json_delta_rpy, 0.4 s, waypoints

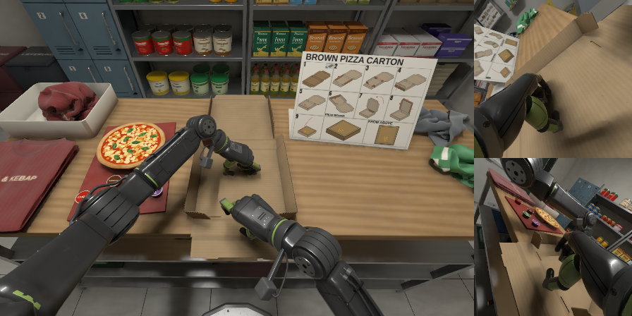R 339 7 64, 32 34 -89, 61 64 46, 26, tips 17 19 106, 16 75 107, 6 43 74, -10 40 66, -22 39 59. L 531 -14 -1, 0 -2 -100, 0 100 -2, 25, tips 16 -19 106, 16 -75 108, 6 -43 74, -10 -40 66, -21 -39 60. Base. Head 0 49. Camera 98 0 578, 66 0 -75, 0 -100 0

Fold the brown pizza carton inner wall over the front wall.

{"right": {"position": {"x": -62.8, "y": 3.6, "z": -47.4}, "rotation": {"roll": 0.5, "pitch": -0.1, "yaw": -1.7}, "grip": 0.26, "thumb": {"thumb_x": 0.0, "thumb_y": -0.1, "thumb_z": -0.1}, "index": {"index_x": 0.0, "index_y": 0.1, "index_z": 0.0}, "middle": {"middle_x": 0.0, "middle_y": 0.0, "middle_z": -0.1}, "ring": {"ring_x": 0.0, "ring_y": 0.0, "ring_z": 0.1}, "little": {"little_x": 0.3, "little_y": 0.1, "little_z": -0.2}}, "left": {"position": {"x": -1.6, "y": 1.0, "z": -6.1}, "rotation": {"roll": 0.0, "pitch": 0.3, "yaw": -0.1}, "grip": 0.29, "thumb": {"thumb_x": -0.7, "thumb_y": 1.2, "thumb_z": 1.9}, "index": {"index_x": -0.7, "index_y": -0.8, "index_z": 0.8}, "middle": {"middle_x": -0.1, "middle_y": -0.7, "middle_z": 0.5}, "ring": {"ring_x": -0.1, "ring_y": -0.1, "ring_z": -0.3}, "little": {"little_x": 0.4, "little_y": -0.1, "little_z": -0.2}}, "base": {"forward": 0.1, "left": 0.0, "turn_left": 0.0}, "head": {"pan": 0.1, "tilt": -0.1}}
